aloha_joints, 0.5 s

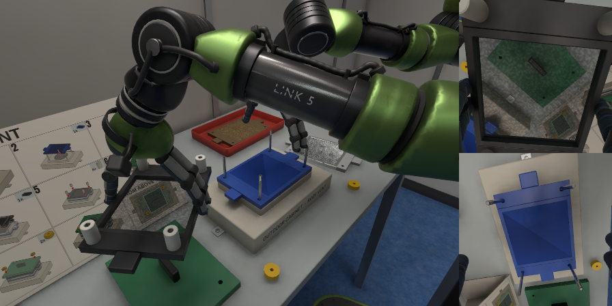R joints -41 -8 112 -36 -86 -116, 394 -33 183, 1 1 -100, -90 43 -1, 126, tips 0 -86 139, 12 85 140, -12 85 140. L joints 3 -7 113 -11 -67 -163, 478 264 191, 0 0 -100, 94 33 0, 126, tips 0 77 144, 12 -77 145, -12 -77 145. Torso joints 845. Base. Camera 223 491 467, 40 -75 -53, -89 -45 -4
[0.057, -0.126, 1.966, -0.198, -1.169, -2.843, 1.00, 0.000, 0.077, 0.144, 0.012, -0.077, 0.145, -0.012, -0.077, 0.145, -0.721, -0.141, 1.955, -0.637, -1.496, -2.022, 1.00, 0.000, -0.086, 0.139, 0.012, 0.085, 0.140, -0.012, 0.085, 0.140, 0.845, 0.000, 0.000, 0.000]

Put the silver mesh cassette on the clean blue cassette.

[0.057, -0.125, 1.966, -0.198, -1.170, -2.844, 0.97, 0.000, 0.048, 0.151, 0.012, -0.050, 0.152, -0.012, -0.051, 0.152, -0.417, -0.329, 2.141, -0.719, -1.781, -1.689, 1.00, 0.000, -0.086, 0.138, 0.012, 0.085, 0.141, -0.012, 0.085, 0.140, 0.845, 0.000, 0.000, 0.000]
